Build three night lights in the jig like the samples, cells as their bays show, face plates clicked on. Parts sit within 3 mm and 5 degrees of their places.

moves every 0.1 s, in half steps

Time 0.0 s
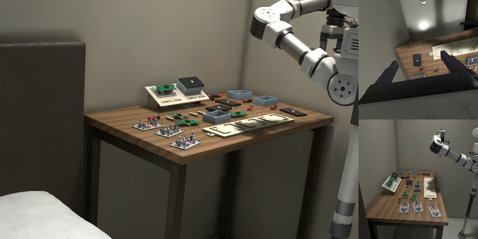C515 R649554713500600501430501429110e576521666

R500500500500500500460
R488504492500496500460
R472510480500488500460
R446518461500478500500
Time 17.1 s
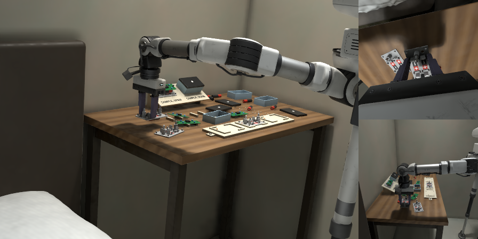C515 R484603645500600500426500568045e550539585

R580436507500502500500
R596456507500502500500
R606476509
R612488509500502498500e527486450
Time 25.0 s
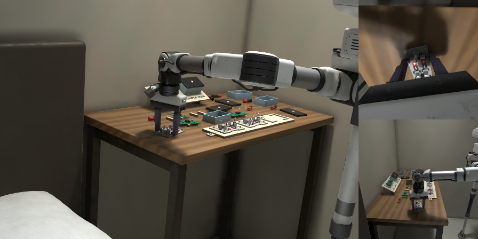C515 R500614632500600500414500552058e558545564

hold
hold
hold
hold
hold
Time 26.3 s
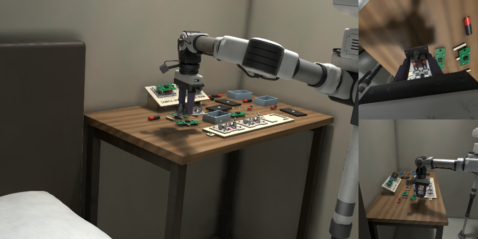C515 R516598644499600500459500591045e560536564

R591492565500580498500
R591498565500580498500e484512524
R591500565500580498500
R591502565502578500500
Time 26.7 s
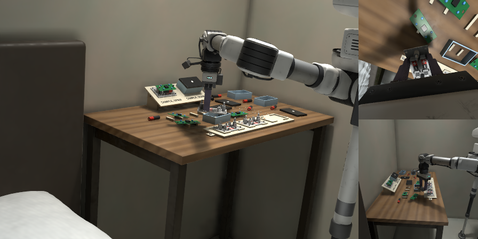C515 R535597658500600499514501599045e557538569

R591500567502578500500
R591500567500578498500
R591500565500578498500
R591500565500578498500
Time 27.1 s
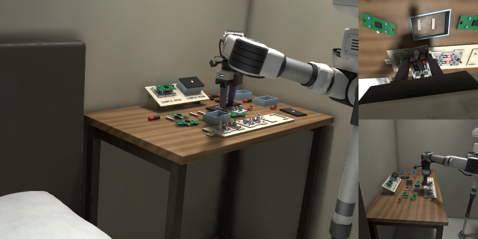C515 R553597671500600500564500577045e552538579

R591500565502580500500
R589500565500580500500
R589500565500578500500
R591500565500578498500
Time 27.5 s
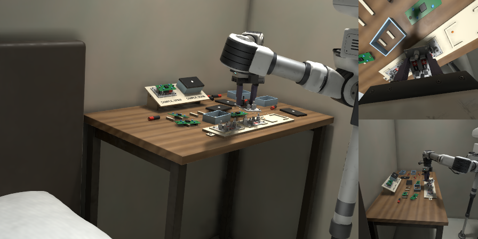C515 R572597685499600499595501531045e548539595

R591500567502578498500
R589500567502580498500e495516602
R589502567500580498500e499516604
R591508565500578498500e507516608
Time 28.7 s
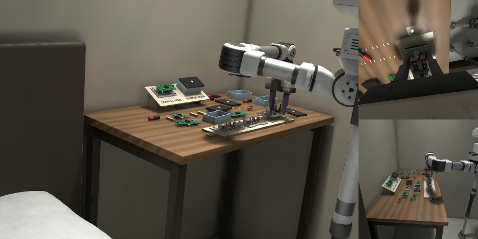C515 R606607709500600500571500429045e550549638

hold
R498508500500498502500
R498514498
R500518498500498500500
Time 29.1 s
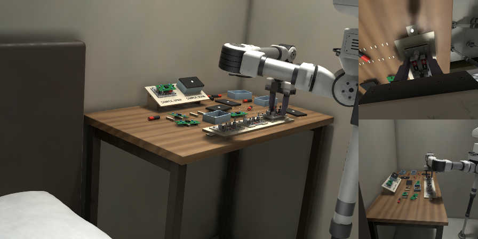C515 R606609709500600500571500430045e550549638

R500518500
R500516500
R500510500
R500504500
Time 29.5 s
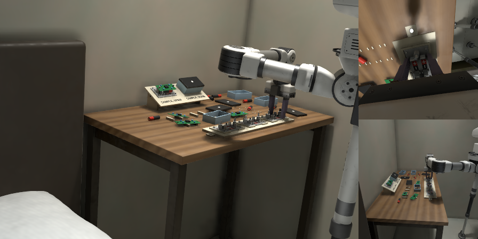C515 R606612709500600500572500430045e550551638

R500502500
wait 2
R500502500500500500510
R500502500500500500504
hold
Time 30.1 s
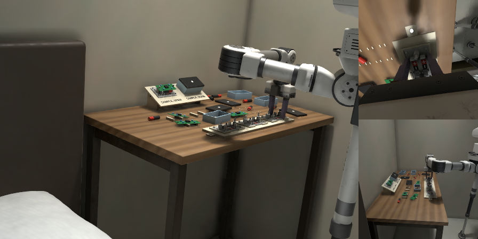C515 R606612709500600500572500430050e550551638

hold
hold
hold
R500490500
R500472500
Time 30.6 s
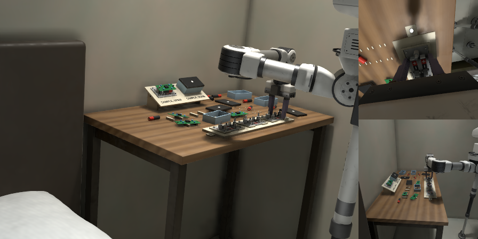C515 R606612709500600500572500430049e550550638

R500452506
R502440518500496500500
R506448544500492500500
R513474576500488500500
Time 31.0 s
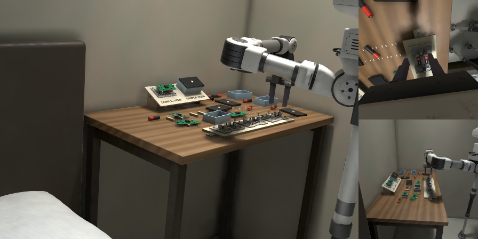C515 R606601715500600500574500433049e552545641

R515498596500484500500
R515508604500482500500
R515510604500482500500
R515512606500482500500
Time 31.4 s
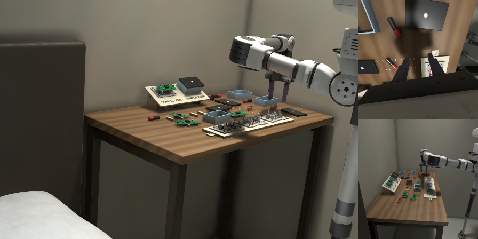C515 R609602736500600499582500442049e560545657

R515516604500482500500
R513520598502484500500
R511524580502486500500
R507526556502490500500
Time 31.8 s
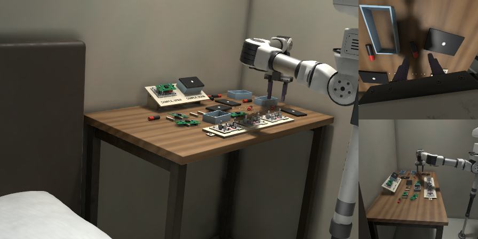C515 R612605754500600499587500451049e571547671

R504522532500492500500
hold
hold
R500500500
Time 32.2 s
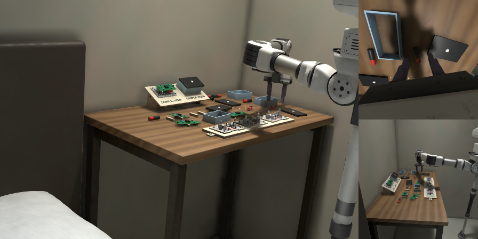C515 R612608756500600499589499454049e574549674

hold
R500500500502500500472
hold
hold
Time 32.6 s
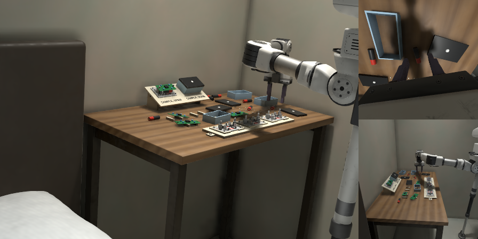C515 R612608756500600500589500454049e574549674

hold
hold
hold
R498502500
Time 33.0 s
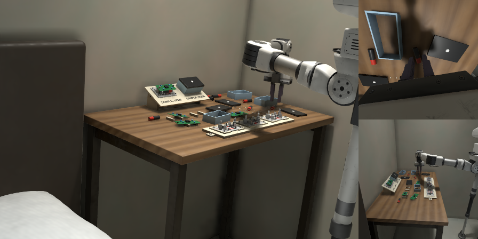C515 R612608756500600500589500454021e574549674

R496512500
R494522498
R494522498
R498514500
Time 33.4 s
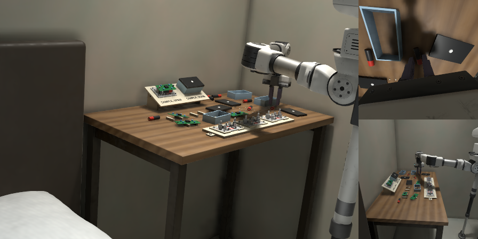C515 R611611756500600500589500454021e573550674

R500516500
R502522500
R500522500
R500512500
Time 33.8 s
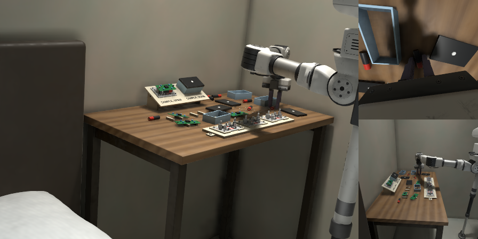C515 R611615756500600500589500454021e573552674

R500504500
hold
hold
R500500500500502500479
hold
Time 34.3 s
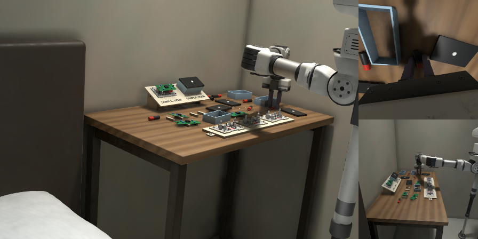C515 R611615756500600500588500453021e573553674

hold
hold
hold
hold
R498488500500492500500
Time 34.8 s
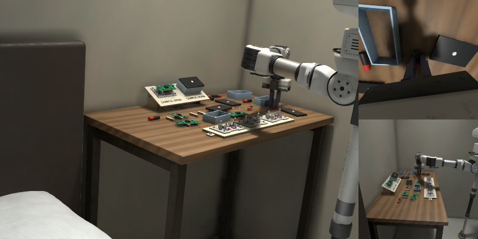C515 R611615756500600500588500453013e573553674

R498468498500478500500
R492444488498456502500
R486430470498434502500e480466474
R475434450500418502500
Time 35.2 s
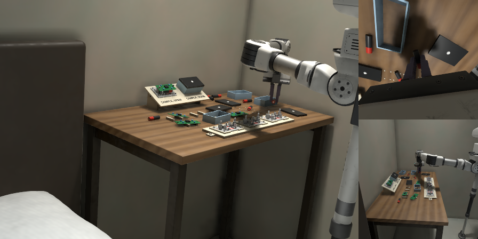C515 R610608755500600500596500472013e571547672

R467448432500412500500
R461466422498410500500
R459480418498410500500
R457490416498410500500
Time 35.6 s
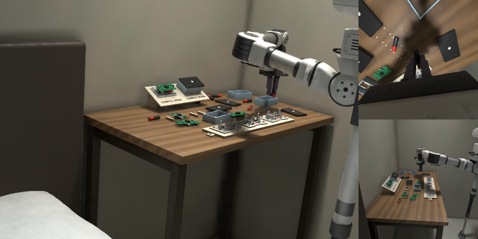C515 R602598739500600501592500540013e562541658

R457496414498412500500
R457498414498412500500
R459500416498410500500
R459500416498410502500e473480414
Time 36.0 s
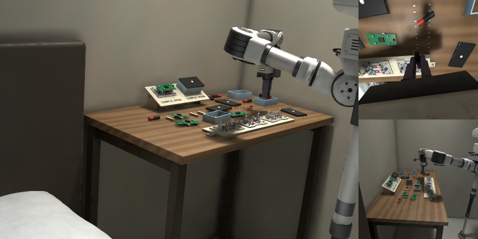C515 R594597721500600501552499586013e554536640

R457500414498410502500
R457500414498412500500
R457500416498412500500
R459502416500412500500
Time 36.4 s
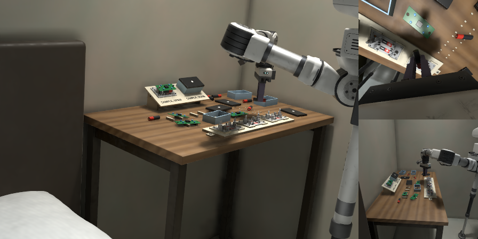C515 R585597704500600500492500600013e550532621

R459504416500410502500
R459510416498416500500e505482404
R459520420498424500500e507492410
R469532438498444500500
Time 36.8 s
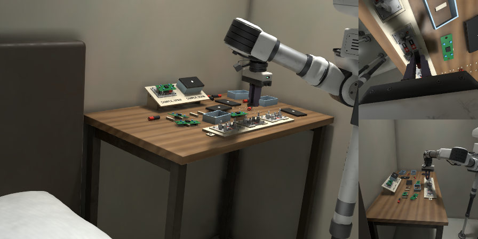C515 R578599689500600500444500583013e551528601

R484540466500472500500
R496536490
R500520500
hold
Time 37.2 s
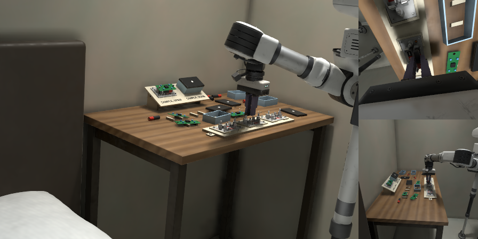C515 R575606682500600500429500571013e551530597

hold
hold
R498506500502500498500
R498510500504500496500
R500510500504500496500
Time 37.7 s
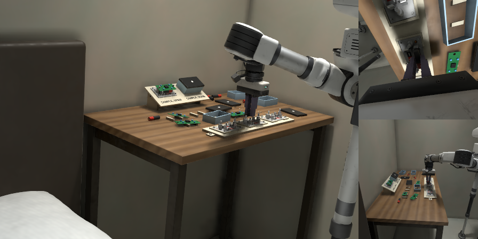C515 R575606683501600501429500571013e550531596

R500506500
R500508500
R500512500
R500516500
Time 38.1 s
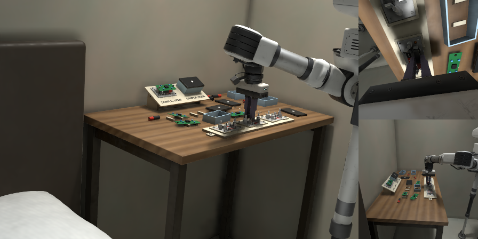C515 R575609683502600503429500571013e550532595

R500516500
R500520500
R500526500
R500522500
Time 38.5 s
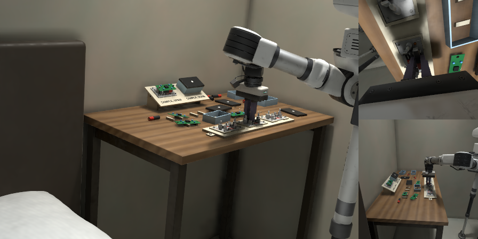C515 R575611683502600503429500571013e550533596

R500518500
R500512500
R500506500
R500504500
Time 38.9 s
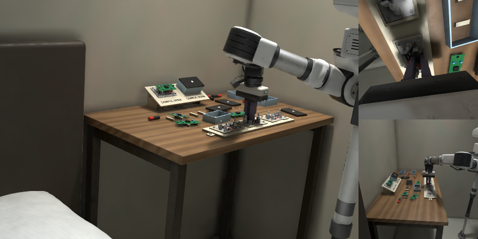C515 R575611683502600503429500571013e550533596

hold
hold
R500504500500500500510
R500504500500500500508
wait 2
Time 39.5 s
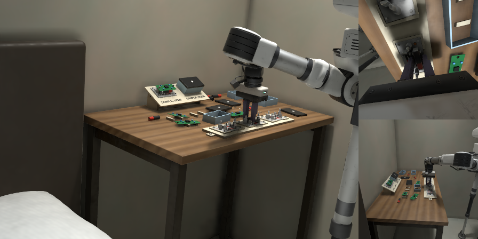C515 R575611683502600503429500571023e550533596

R500488500
R500466498
R502448516
R505444550500502500500
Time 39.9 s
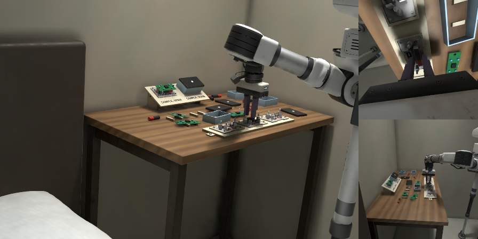C515 R575607683502600503429500571021e550530596

R509456586
R513476606498504500500e495502610
R515490616498504500500
R515498618
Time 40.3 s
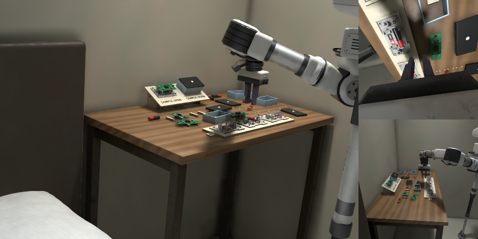C515 R577600703502600502431500572021e550530616

R513500618500504502500
R513500618
R513502620500504502500
R513502620500504500500
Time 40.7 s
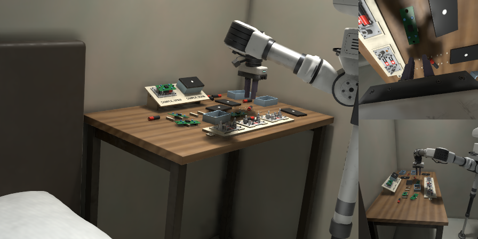C515 R580599727502600501433500574021e555532640

R513502620500504500500
R513502620
R513504618500504502500
R513506620
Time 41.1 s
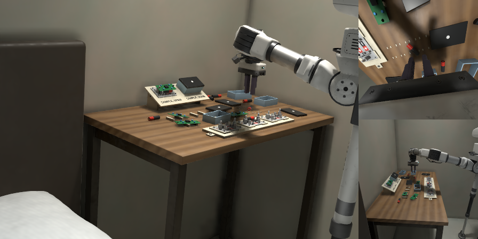C515 R582600751502600500435501576021e566537662

R513514618500504502500
R511526614
R509536592502504502500
R505542560
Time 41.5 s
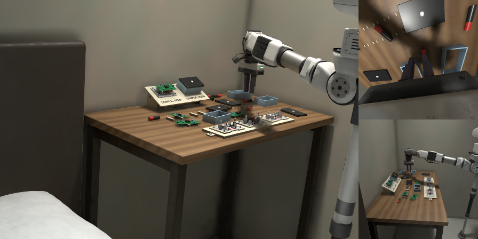C515 R585603773501600499437501577021e585545683

R500534528
R496520510
hold
R498500500500500500500
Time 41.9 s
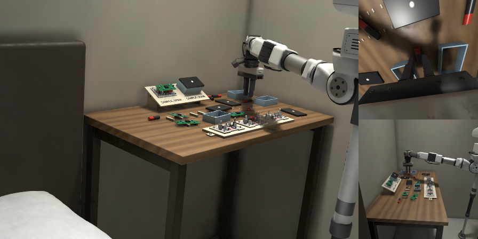C515 R585608777500600500437500578021e590549686

hold
R500500500
R500502500
R500512502
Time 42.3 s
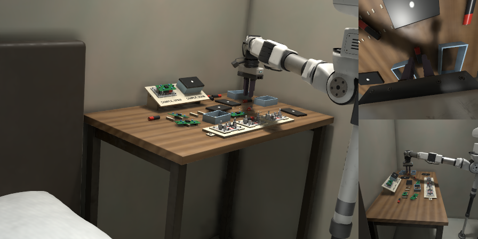C515 R585608777500600500437500578021e590549686

R500524502
R502530502
R500528500
R500520500
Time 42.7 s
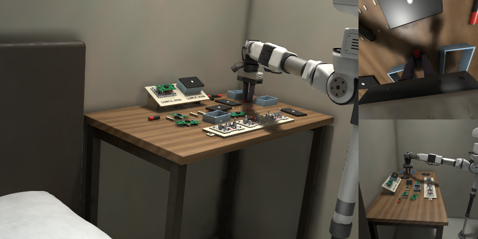C515 R585613777500600500437500578021e590551687

R498514500
R500506500
hold
hold
hold
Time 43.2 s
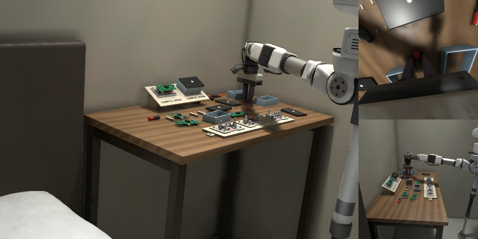C515 R585615777500600500437500578021e590552687

R500500500500502500479
hold
hold
hold
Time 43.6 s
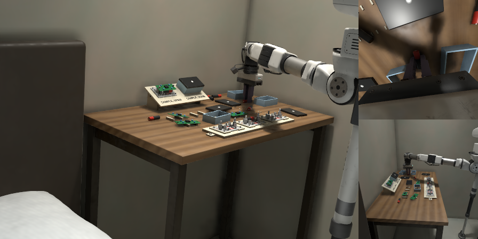C515 R585615777500600500438500578013e590552687

hold
hold
R500496500
R500478500
R500456496500508500500
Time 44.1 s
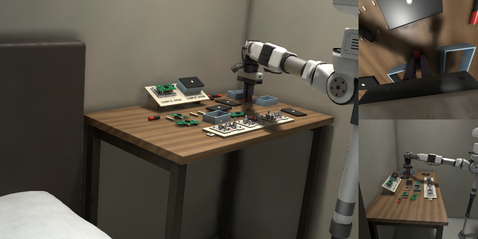C515 R585613777500600500438500578013e590551686

R502442482500538500500
R506442464502570500500
R511454444502586498500
R513466432502590498500
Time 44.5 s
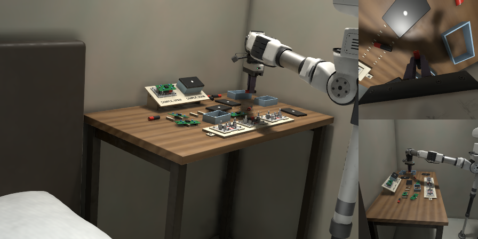C515 R587602769500600501480499598013e582544680

R515480426500590498500
R517488424500590500500
R517492422500590500500
R517494422500590498500
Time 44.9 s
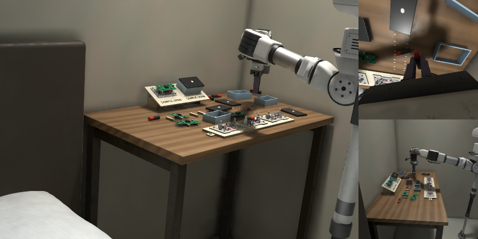C515 R590600753499600501542500591013e569539667

R515498420500590498500
R517500422500590498500
R517502422500590500500
R517500422500590500500e465512446
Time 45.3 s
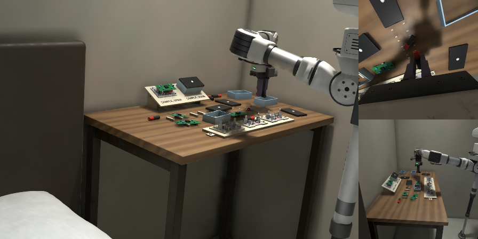C515 R593600738499600501587500549013e560539655

R515502422498590500500e467514446
R515502422498588498500
R517504424500588498500
R517506424500590498500
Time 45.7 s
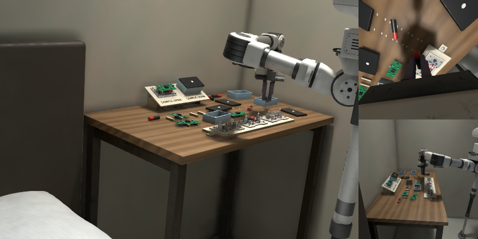C515 R596600724500600500600500497013e554541644

R515512424500590500500
R515518428498588500500
R511524444498576500500
R508528462500560498500
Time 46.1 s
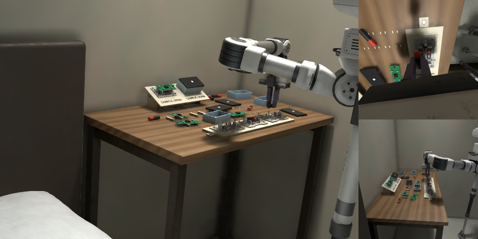C515 R599603710500600500581500441013e550544634

R504522480500536498500
hold
hold
hold
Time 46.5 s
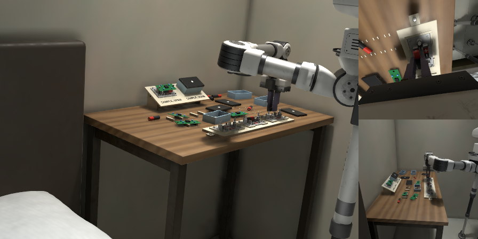C515 R600606708500600500570500429013e549547633

R500504500498498504500
R498510500496498506500
R500514500
R500516500
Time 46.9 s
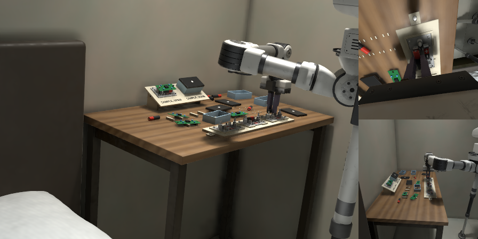C515 R600608708498600498571500430013e550546634

R500516500
R500518500
R500522500
R500526500
